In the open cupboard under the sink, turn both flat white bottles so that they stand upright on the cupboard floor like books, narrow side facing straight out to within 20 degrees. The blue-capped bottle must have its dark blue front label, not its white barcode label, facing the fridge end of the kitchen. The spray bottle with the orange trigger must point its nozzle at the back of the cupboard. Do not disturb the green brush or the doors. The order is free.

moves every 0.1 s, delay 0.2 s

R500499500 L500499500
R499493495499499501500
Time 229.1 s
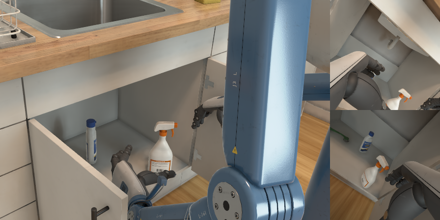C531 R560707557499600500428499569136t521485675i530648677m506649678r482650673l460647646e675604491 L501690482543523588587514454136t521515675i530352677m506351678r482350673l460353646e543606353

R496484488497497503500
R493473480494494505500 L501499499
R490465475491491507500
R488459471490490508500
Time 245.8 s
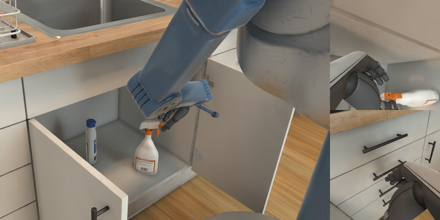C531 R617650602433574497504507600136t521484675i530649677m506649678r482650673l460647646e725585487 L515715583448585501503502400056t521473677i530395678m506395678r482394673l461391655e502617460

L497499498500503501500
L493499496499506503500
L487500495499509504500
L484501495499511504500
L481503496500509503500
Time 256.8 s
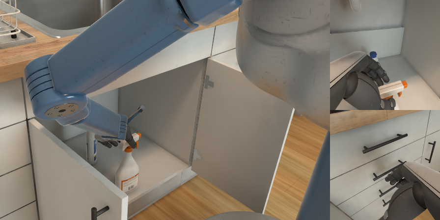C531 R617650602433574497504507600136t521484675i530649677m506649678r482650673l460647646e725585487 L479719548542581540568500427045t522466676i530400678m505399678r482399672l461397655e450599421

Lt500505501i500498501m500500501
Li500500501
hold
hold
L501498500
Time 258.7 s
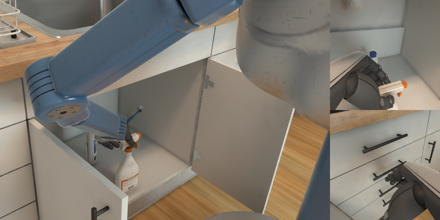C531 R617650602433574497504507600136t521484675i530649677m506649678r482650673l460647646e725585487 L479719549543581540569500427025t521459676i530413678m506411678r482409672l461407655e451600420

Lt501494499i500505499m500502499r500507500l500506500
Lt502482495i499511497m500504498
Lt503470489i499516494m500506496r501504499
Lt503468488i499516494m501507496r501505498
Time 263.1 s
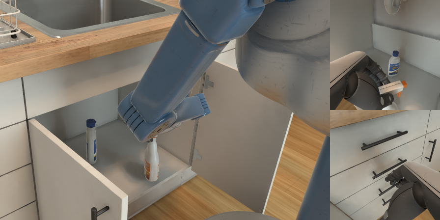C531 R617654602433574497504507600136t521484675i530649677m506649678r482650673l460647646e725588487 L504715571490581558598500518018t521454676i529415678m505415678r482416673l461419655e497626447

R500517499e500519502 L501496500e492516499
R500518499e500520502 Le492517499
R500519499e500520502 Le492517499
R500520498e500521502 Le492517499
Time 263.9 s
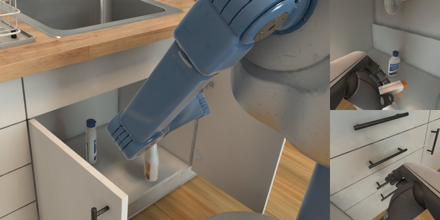C531 R617670602433574497504507600136t521484675i530649677m506649678r482650673l460647646e725604487 L504715571490581558598500517018t521454676i529415678m505415678r482416673l461419655e491640445

R500521499e500522502 Le493518500
R500520499e500522502 Le493518501
R500519499e500522502 Le494518501
R500518499e500522502 Le494518502
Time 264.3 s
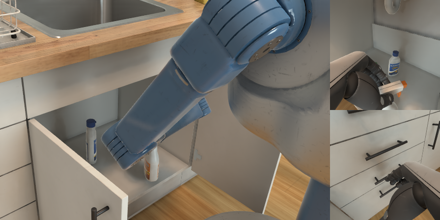C531 R617680602433574497504507600136t521484675i530649677m506649678r482650673l460647646e725613487 L504715571490581558598500517018t521454676i529415678m505415678r482416673l461419655e488648444

R500516499e500521502 Le494518502
R500514499e500518502 Le495515502
R500512499e500515502 L499497499e496512502
R500510499e500512502 Le497509502
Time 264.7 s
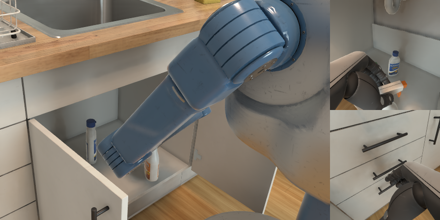C531 R617688602433574497504507600136t521484675i530649677m506649678r482650673l460647646e725622487 L504715571490581558598500517018t521454676i529415678m505415678r482416673l461419655e485656445

R500509499e500510502 Le498508502
R500506499e500508502 L500498499
R500504499e500505502
Re499503502
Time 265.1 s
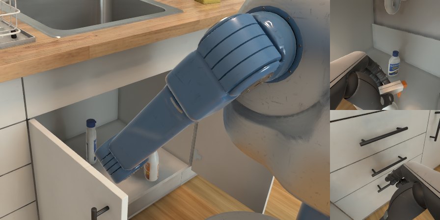C531 R617693602433574497504507600136t521484675i530649677m506649678r482650673l460647646e725628487 L504715571490581558598500517018t521454676i529415678m505415678r482416673l461419655e484660445

hold
hold
L502498501500496500500
L503498503500491500500
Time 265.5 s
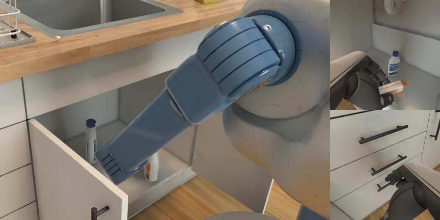C531 R617694602433574497504507600136t521484675i530649677m506649678r482650673l460647646e725629487 L504715571490581558598500517018t521454676i529415678m505415678r482416673l461419655e483661445

L505498505500486500500
L506497507501483500500e531501527
L507498507501482500500e527494535
L506498507500481501500e526490536
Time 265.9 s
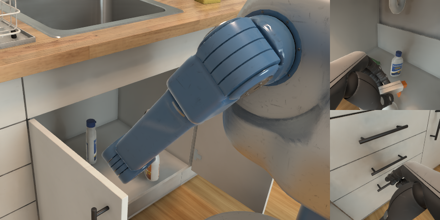C531 R617694602433574497504507600136t521484675i530649677m506649678r482650673l460647646e725629487 L504715573484581556596500529018t521454676i529415678m505415678r482416673l461419655e490662450

L505499507500483500500e529492532
L505500506500486500500e529495525
L503502503500490500500e522497516
L502504501500495500500
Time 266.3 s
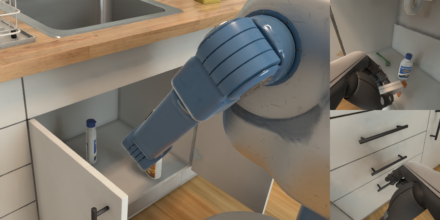C531 R617695602433574497504507600136t521484675i530649677m506649678r482650673l460647646e725629487 L506716576469581551585500552018t521454676i529415678m505415678r482416673l461419655e501660462

L501504499
L501502499
L500502499
R500499500 L499503499t500477493i500515495m501507497r500502499
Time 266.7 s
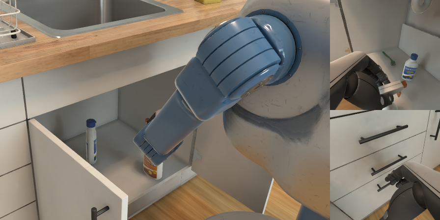C531 R617694602433574497504507600136t521484675i530649677m506649678r482650673l460647646e725629487 L506718577464581547580500560018t521454676i529415678m505415678r482416672l461419655e508659466

Lt500492498i500505499m500502499r500501500
L499502499t499500500i500499500m500499500r500499500
L499501499t499500500l500499500
Lt499500500i500499500m500499500r500498500l500498500
Lt500500499i500499500m500499500
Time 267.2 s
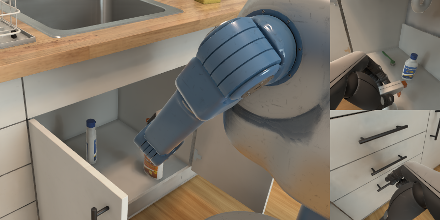C531 R617694602433574497504507600136t521484675i530649677m506649678r482650673l460647646e725629487 L507718577465581547580500560021t522456677i529414679m505414678r482416672l461419655e508659466

L499500499t500502499i500497500m500497500r500497500l500496500
Lt500506499i500492499m500492500r500492500l500492500
Lt500510500i500490499m500490500r500489500l499486500
Lt501513500i500490500m500489500r500488500l500484500
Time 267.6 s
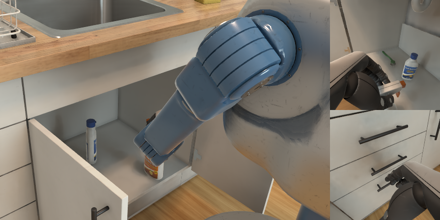C531 R617694602433574497504507600136t521484675i530649677m506649678r482650673l460647646e725629487 L506719577465581547580500560025t521458676i529411679m505412678r482413672l461415655e508659466

Lt501514500i500490500m500490500r500489500l501486500
Lt500509500i500492500m500491500r500491500l501488500
L500498498t500502501m500495500
Lt500497501
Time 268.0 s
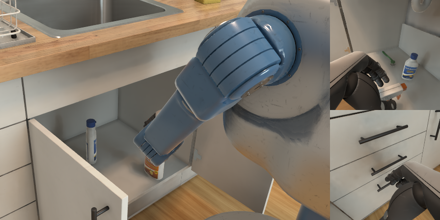C531 R617694602433574497504507600136t521484675i530649677m506649678r482650673l460647646e725629487 L506719577465581547580500560054t522474676i530398678m505398678r482398672l461397655e508659466

L500499499t500497500
hold
hold
L505498492
L511497484
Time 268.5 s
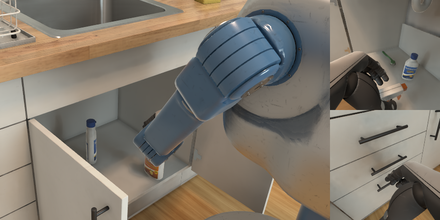C531 R617694602433574497504507600136t521484675i530649677m506649678r482650673l460647646e725629487 L506719577465581547580500560056t522473677i530395678m505395678r482394672l461391655e508660466

L517496476e499508488
L518496471e497510484
L512499465499502501500e490512477
L502504462499505501500e484513468
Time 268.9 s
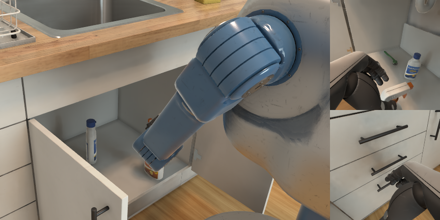C531 R617694602433574497504507600136t521484675i530649677m506649678r482650673l460647646e725629487 L510718571465581547580500560056t522473676i530395678m505395678r482394672l461391655e507662462

L486509464498507501500e485516457
L473513470498507501500t500502500i500498500m500498500r500498500l500498500e492519451
L462515484498505501500t500505500i500494500m500494500r500494500l500494500e501518458
L456515499499503502500t500508500i500491500m500491500r500491500l500491500e507513472
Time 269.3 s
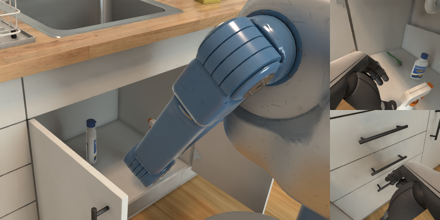C531 R617694602433574497504507600136t521484675i530649677m506649678r482650673l460647646e725629487 L511719557467581549584501555056t522473676i530395678m505395678r482394672l461391655e501668449

L451515510t500508500i500492500m500492500r500492500l500492500e501504490
L450516514499500502500e490496502
L449515516e484491509
L449514517e484490511
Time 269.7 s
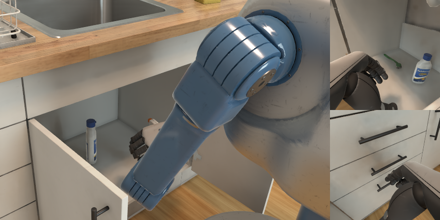C531 R617694602433574497504507600136t521484675i530649677m506649678r482650673l460647646e725629487 L494726555469582548587503550072t521480676i530386678m505386678r482386672l461382655e501673436

L449514517500501500500e484489511
L450514517500503499500e484488512
L450513517500504499500e483488511
L450512518501504498500e483487511
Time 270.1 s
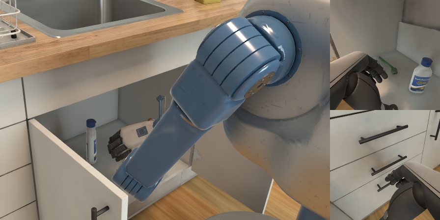C531 R617694602433574497504507600136t521484675i530649677m506649678r482650673l460647646e725629487 L473733562468582547587505550076t521482676i530385678m505385678r482384672l461381655e495669441

L451512518502505498500e483487512
L454512516502505498500e485487512
L461510513501504498500e489489512
L470506510501503499500e493491511
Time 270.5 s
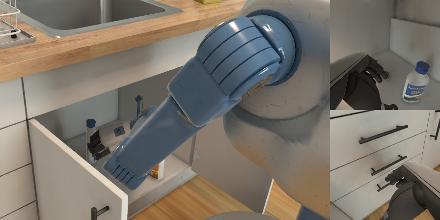C531 R617694602433574497504507600136t521484675i530649677m506649678r482650673l460647646e725629487 L453739570474583550590502544076t521482676i530385678m505385678r482384672l461381655e488664445

L484502505e496494507
L494499501e499497503
hold
hold
